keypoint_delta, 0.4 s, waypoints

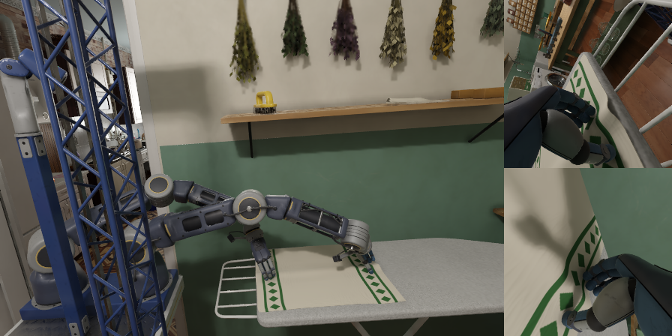R 363 578 837, 41 91 -4, 19 -4 98, 45, tips 11 9 104, 17 70 105, 4 62 105, -10 62 102. L 6 578 827, 25 97 2, -21 3 98, 43, tips 12 -7 104, 17 -63 105, 3 -62 105, -10 -62 102. Camera 1470, -2 24 97, 100 7 0

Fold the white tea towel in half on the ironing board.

R500506498504499520496501480t501506500i501499500m500492500r500492500 L501504500501499483495501517t501499500i500507500m500506500r500508500
